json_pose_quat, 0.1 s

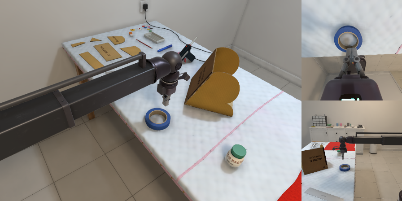R 1008 41 113, 0 0 -100, 0 -100 0, 0. Camera 578 -375 671, 47 56 -68, 80 -60 6
{"arm": {"position": [1.008, 0.041, 0.113], "rotation": [0.002, 1.000, 0.000, 0.001], "gripper": 0.000}}

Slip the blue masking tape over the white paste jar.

{"arm": {"position": [1.003, 0.055, 0.112], "gripper": 0.040}}
